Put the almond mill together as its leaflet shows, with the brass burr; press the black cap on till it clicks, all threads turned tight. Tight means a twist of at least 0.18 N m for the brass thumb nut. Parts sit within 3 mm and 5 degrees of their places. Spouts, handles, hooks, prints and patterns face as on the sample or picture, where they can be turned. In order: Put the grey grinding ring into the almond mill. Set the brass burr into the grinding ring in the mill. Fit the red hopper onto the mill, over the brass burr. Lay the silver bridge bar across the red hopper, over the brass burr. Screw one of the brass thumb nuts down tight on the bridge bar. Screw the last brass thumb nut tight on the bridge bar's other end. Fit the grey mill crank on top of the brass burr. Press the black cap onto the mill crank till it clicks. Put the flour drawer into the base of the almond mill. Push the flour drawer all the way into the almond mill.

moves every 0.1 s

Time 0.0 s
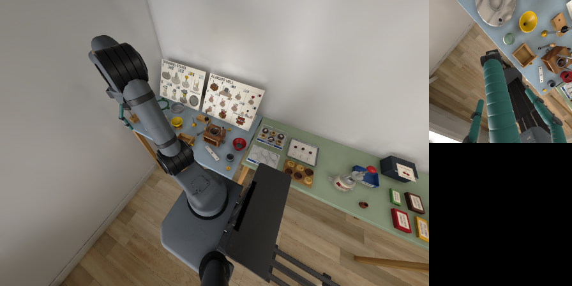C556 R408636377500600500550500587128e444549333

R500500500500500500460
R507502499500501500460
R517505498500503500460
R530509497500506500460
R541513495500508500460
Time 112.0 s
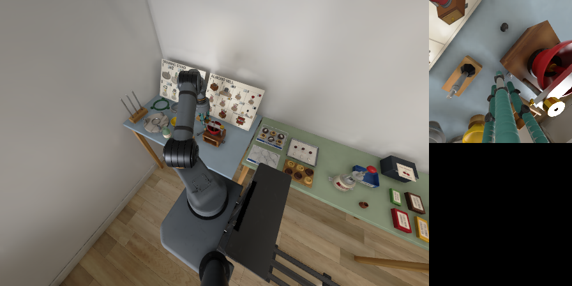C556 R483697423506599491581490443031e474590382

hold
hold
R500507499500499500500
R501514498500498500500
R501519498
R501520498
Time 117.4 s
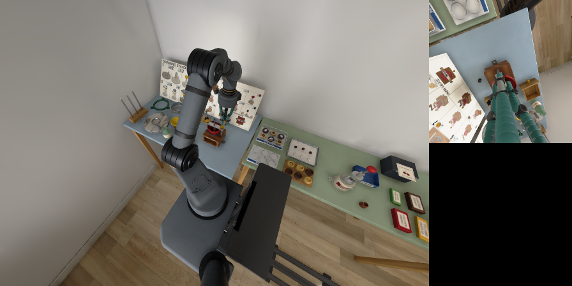C556 R515661395496600494487493401021e492560355

R500505500
R499505500
R499505500
R500505500
R501505500
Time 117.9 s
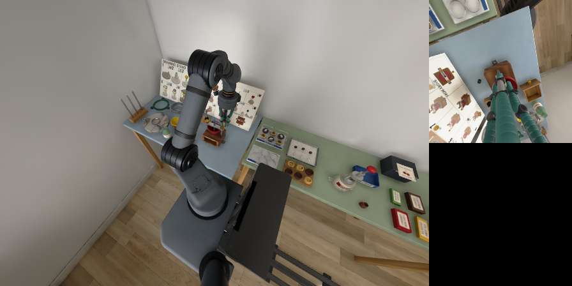C556 R515664395496600494487493401021e492561356

R501505500
R500505499
R500505500
R500504500
hold
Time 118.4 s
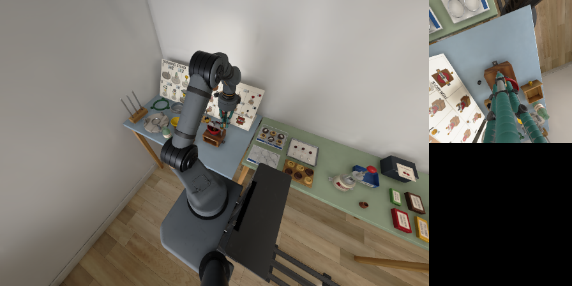C556 R515667395496600494487494401021e493562357

hold
hold
R499500500500500499511
hold
R500500500
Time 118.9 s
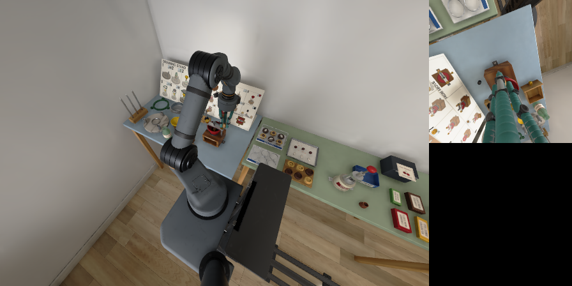C556 R515667395497600494487494401029e492562356

hold
R501495501
R501484501
R501475502
R501472503
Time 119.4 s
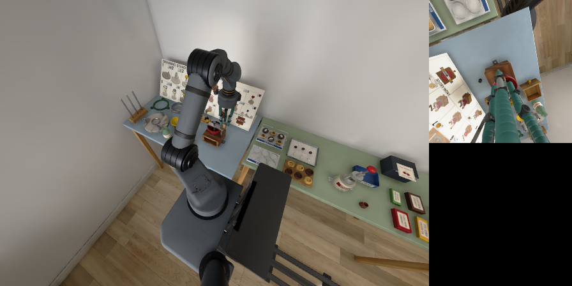C556 R515661395497600495487494401032e491560355

R501481509500499500500
R501499520500498500500
R500517530501497500497
R500530537502496499500
R500537539503495499500
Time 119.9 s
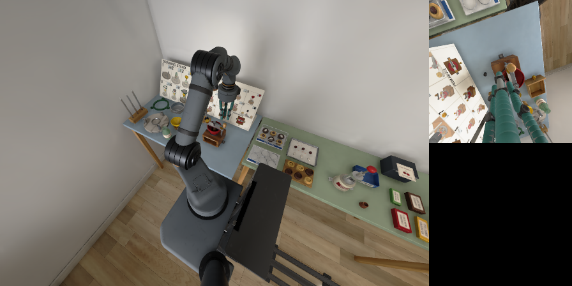C556 R516663407498600495491495401029e493565363

R500540538503494499500
R501542535504495499500
R501545531504495499500e502539521
R500547523504496499500e502537518
R499549512e502531512
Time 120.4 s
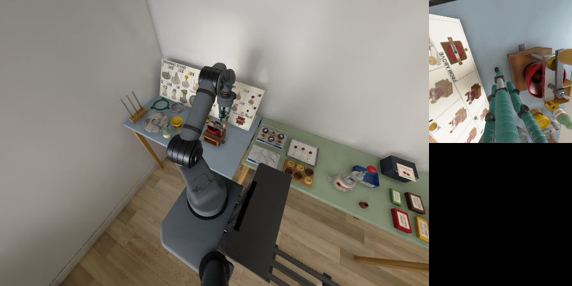C556 R516686425500600499501499400029e497585377

R500543504e502527508
R500532500
R500519500
hold
R500502500
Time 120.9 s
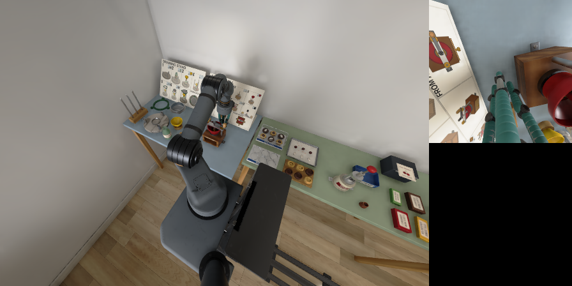C556 R516701426500600500501500400029e498595380

hold
R500500499
hold
hold
hold
R501510500
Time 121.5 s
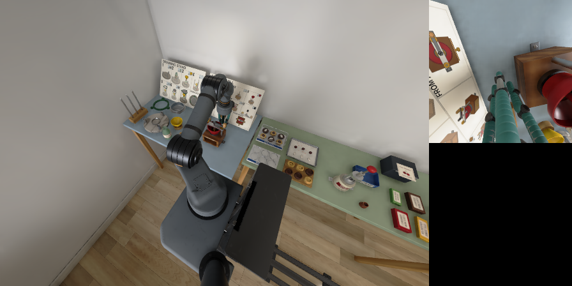C556 R516701426500600501501501400029e497595380

R501519500
R500521500
R500516500500500499500
R500509500
hold
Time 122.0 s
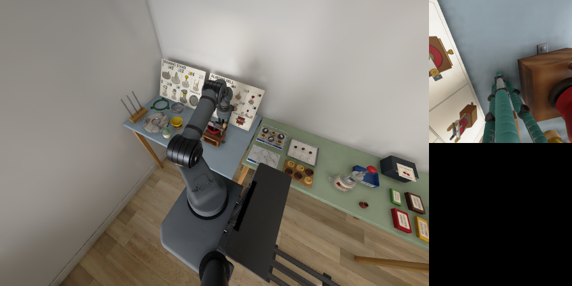C556 R517710426501600500501500400029e498601382

hold
R500500500500500500471
hold
hold
hold
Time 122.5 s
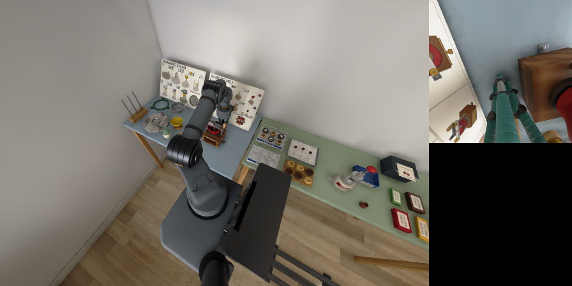C556 R517710426501600500501500400017e498601382

hold
hold
hold
hold
hold
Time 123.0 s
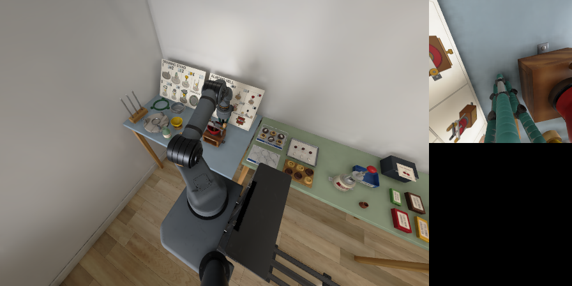C556 R517710426501600500501500400016e498601382

hold
R500489500500496500500
R500477499500491500500
R499465498500483500500
R497458496499475500500
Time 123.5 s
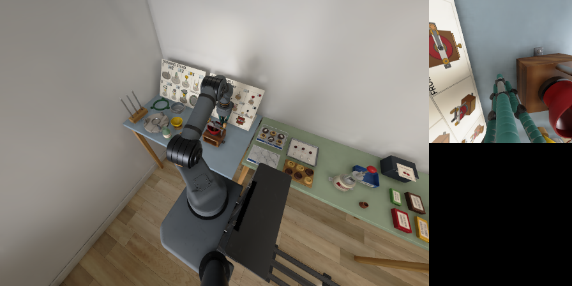C556 R516701425501600501515501401016e497593380

R496453494499469500500
R495452492499465500500
R492452488499462501500
R490454484498461500500
R487457480498462500500
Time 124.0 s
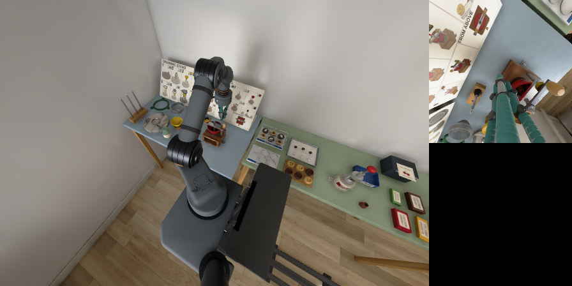C556 R513675420501600502573500432016e493572371

R483461476498463500500
R481468472499468500500
R481477470499474500500
R484488476498482500500
R489497484498489500500
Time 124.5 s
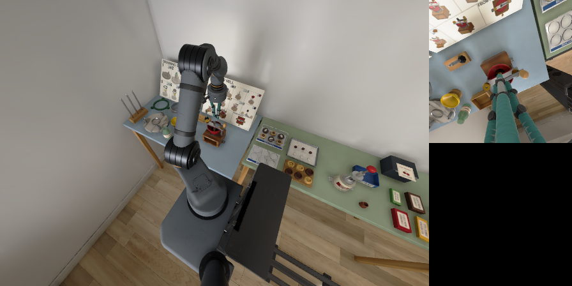C556 R503659406501600502598499479016e485558357

R495501493
hold
hold
hold
R500501500
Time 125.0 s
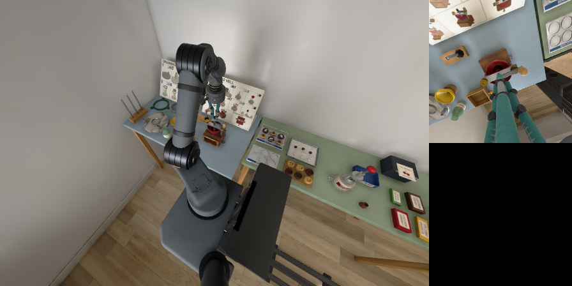C556 R502660404501600501599499484016e484557356

hold
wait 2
R499500500
R498502499501500500500
R497504498501499499500
R496504498501500499500
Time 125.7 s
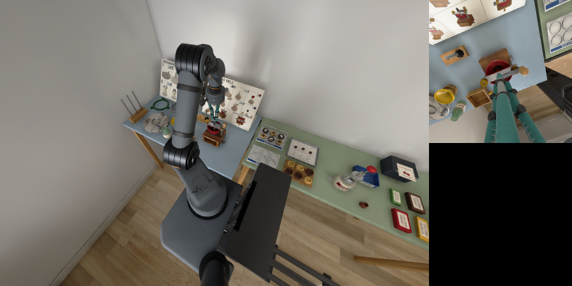C556 R501661404501600501599499484016e483557355

R496504498501500499500
R498503498502500498500
R498504498
R499505499
R500505500
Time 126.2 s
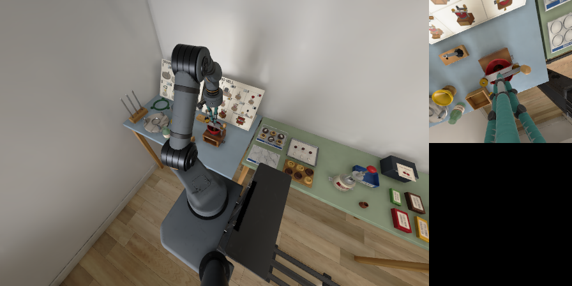C556 R500663403504600503599497484016e481557355

R500505501
R500505500
R500505500
R500505500
R500506500
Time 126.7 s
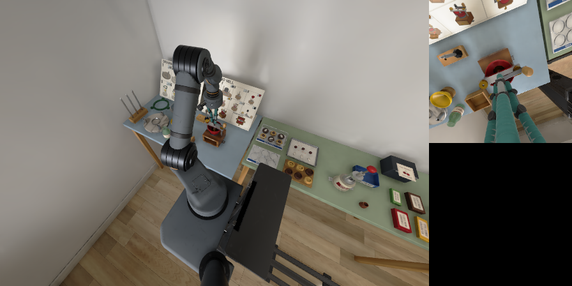C556 R500666403504600503599497484016e481558356

R500506500
R500508499
R500509500
hold
hold
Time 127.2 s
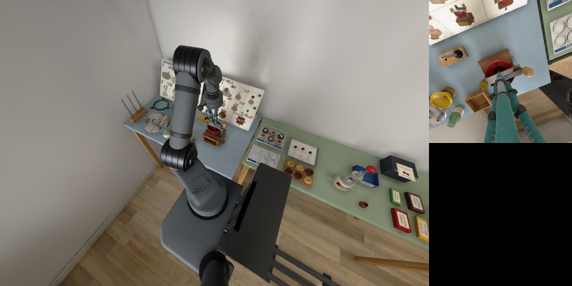C556 R500666404504600504599497484016e481558357

hold
R499510499
R499512499
hold
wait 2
R499508500
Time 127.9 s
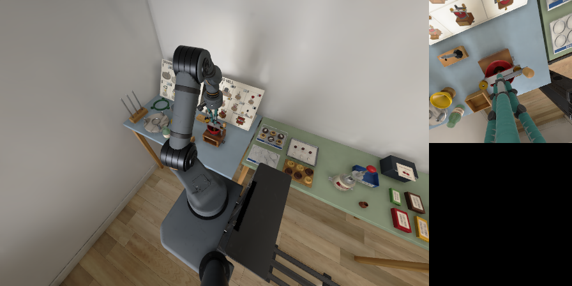C556 R500666404504600504599497484016e481558357

R499506500
R500503500
R500501500499500500511
hold
hold
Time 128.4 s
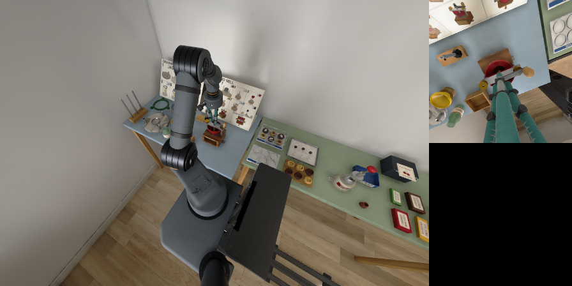C556 R500666403503600503599497484025e481558356

hold
R500497499
R500488499
R499478500
R498475500500499500500
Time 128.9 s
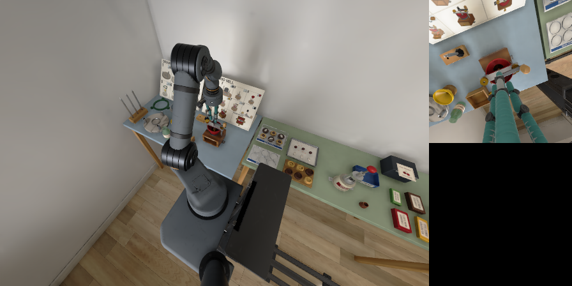C556 R499660403504600503599497484028e481556354

R494478498500498500500
R482493493500494501500
R470510489499490501500
R462522486499486500500
R458528485499482500500
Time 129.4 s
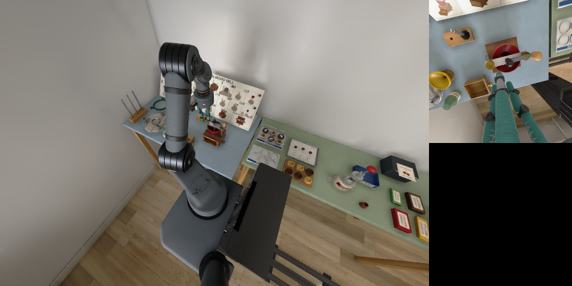C556 R485662398502600503600498502028e474554350

R458532485499480501500
R459534485499479501500
R461535486499478501500
R463537486499479501500
R467539488499482501500
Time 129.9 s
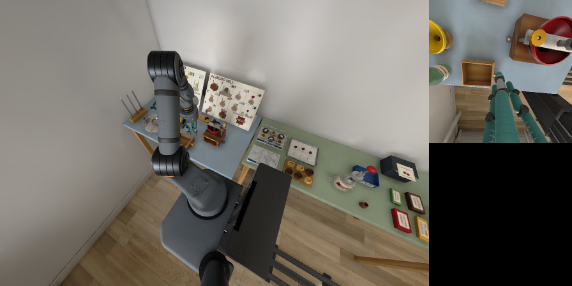C556 R465680391501600501593499538028e463560354

R473538490500485500500
R483530494500489500500
R492521496500494501500
R498511499500497501500
hold
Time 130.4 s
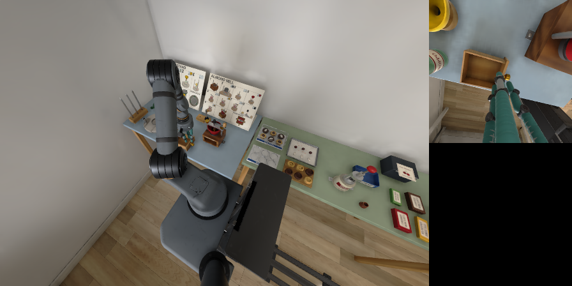C556 R457695388500600501584499554028e457569361

hold
hold
hold
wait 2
R499508500
R499515500
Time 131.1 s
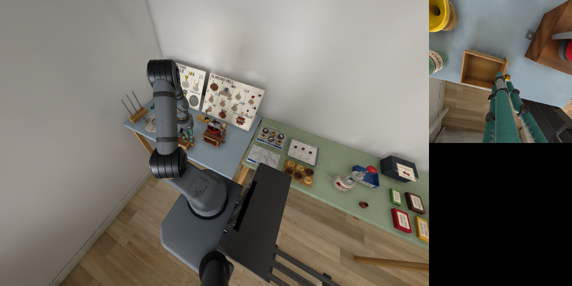C556 R457696389500600501584500554028e457570362

R499516501
R500513501
R500507500
hold
hold
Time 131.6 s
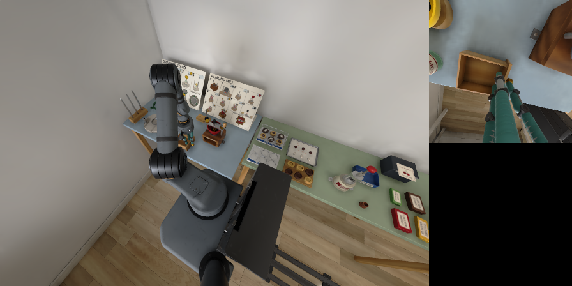C556 R457701389500600501584500554028e457574364

R500500500500500499473
hold
R500500500500500500500
hold
hold
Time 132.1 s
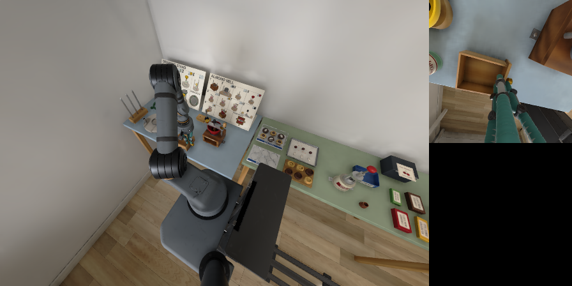C556 R457701389501600501584499554015e457574364

hold
hold
hold
R500500500
hold
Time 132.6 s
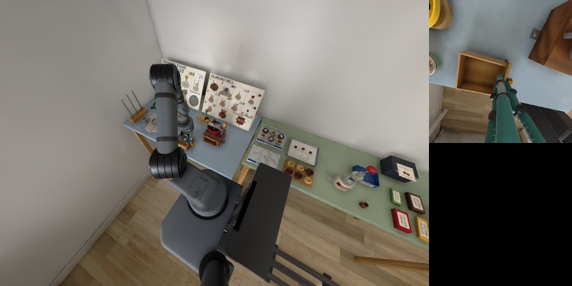C556 R457701389501600501584499554014e457574364

hold
R501489499500506500500
R502476497500513500500
R507464492500525500500
R512458487500536500500
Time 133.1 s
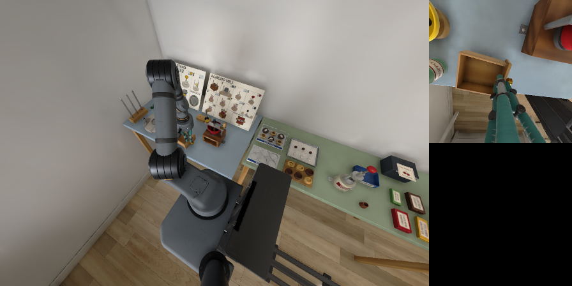C556 R458692387501600501594499535014e458567358

R515458484500543500500
R518461481500546500500
R520464478500546500500
R521466476499546500500
R524468474499546500500
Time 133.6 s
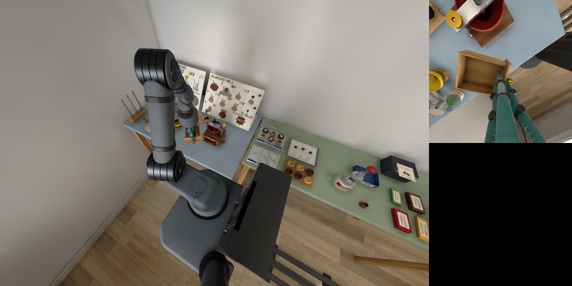C556 R468671376501600502588500452014e462552338

R526473473499542500500
R523485476500532500500
R518499482499522500500
R510518490499512500500
R503535498
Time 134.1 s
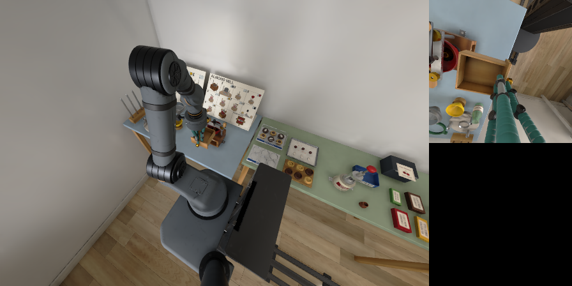C556 R478667365500600501551501414014e466548329

R500546500500501499500
R500550500e509528535
R500550500e509534533
R500546500
R500534500
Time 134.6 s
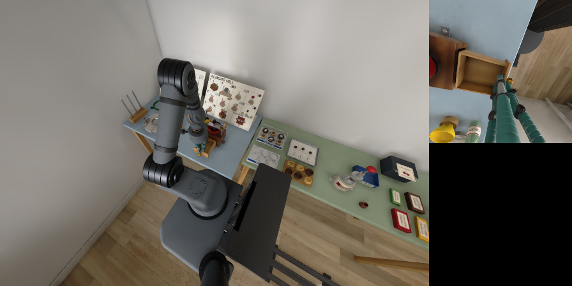C556 R478693365501600500550500414014e472564348

R500522501
R500510500
R500502500
hold
hold
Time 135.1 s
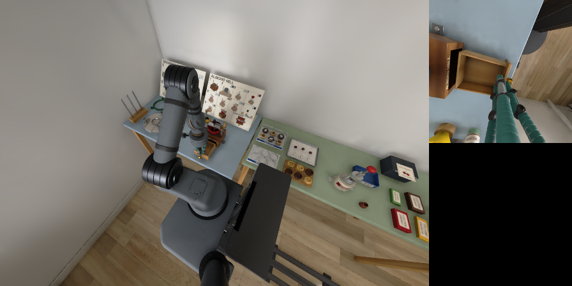C556 R478699365501600501551500414014e473569351

hold
hold
R500500500
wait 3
R500499501
R501499503
R501499504500500501500
R502499504
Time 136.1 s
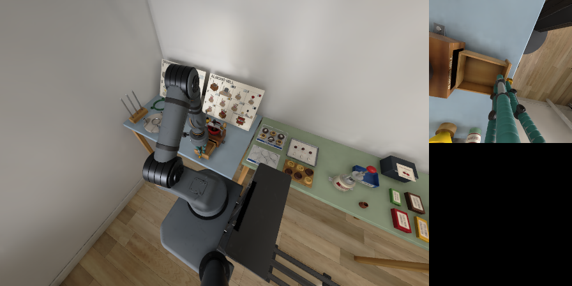C556 R479699366500600501551501414014e474569352

R502499504
R502499504
R502499504
R502500504
R502500504
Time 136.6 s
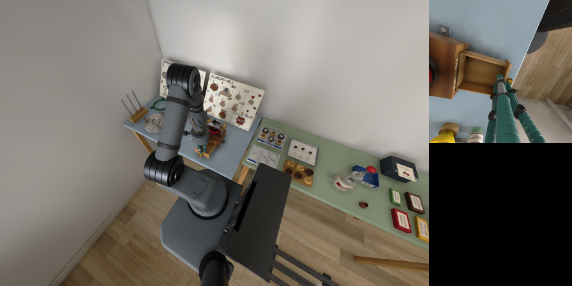C556 R480699368500600500551501414014e474569353

R502500504
R502499503
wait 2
R500500500
hold
R502500504
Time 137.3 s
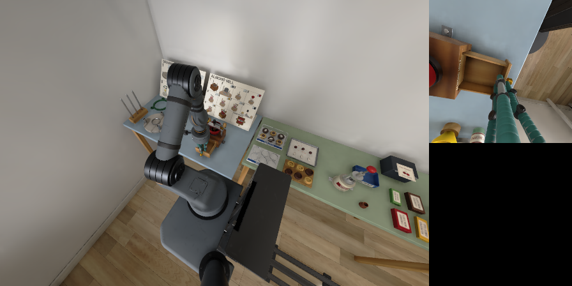C556 R481699369500600501551501414014e475569353

R506500511
R510500518
R512500522
R512501523
R512501522
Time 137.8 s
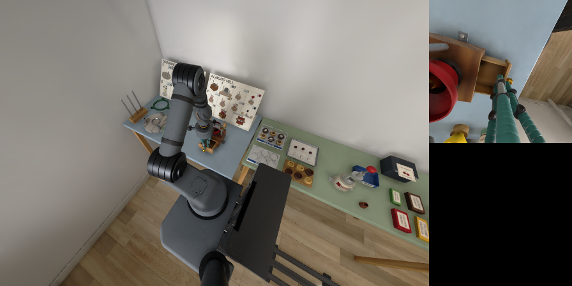C556 R486699378500600500551500414014e478571358

R510501519
R508502515
R505502509500500500510
R502502504500500500507
hold
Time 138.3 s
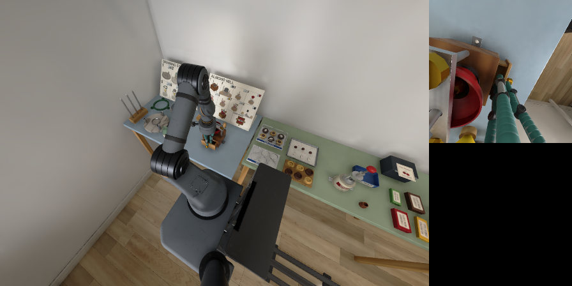C556 R490700385500600500550500414018e480573362

hold
hold
hold
hold
R500495500
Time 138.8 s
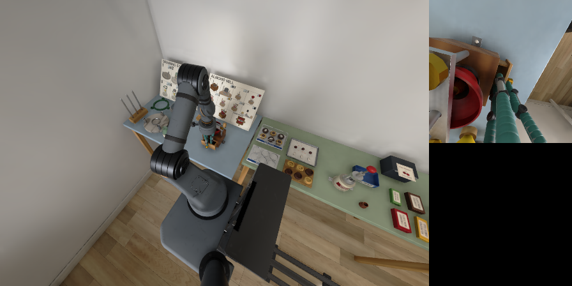C556 R490700385500600500550500414021e480573362

R500491500
R500489500
R499490498
R497492495
R495495491
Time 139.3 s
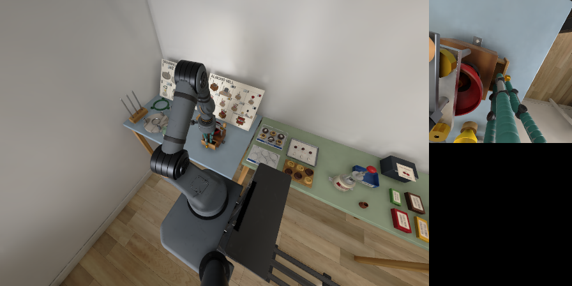C556 R489695384500600500550500414021e479569359

R493498488
R492501486
R494505488
R496508492
R498509496
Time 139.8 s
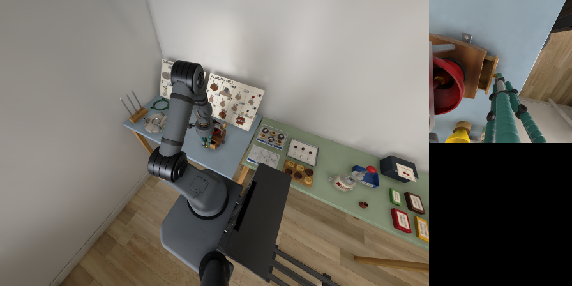C556 R486696378500600500550500414021e477569356

R500509500
R502506505
R504503508
R506501510
R506500511
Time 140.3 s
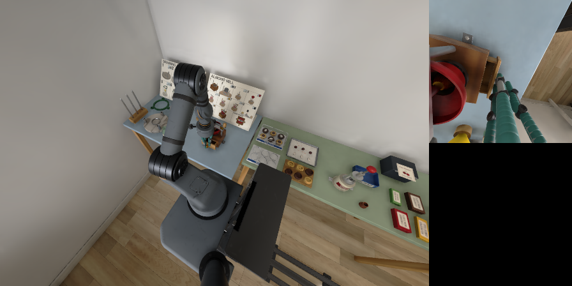C556 R487699381500600500550500414021e479572359

R505500510
R504500507
R503500505
R502500505
R502501503
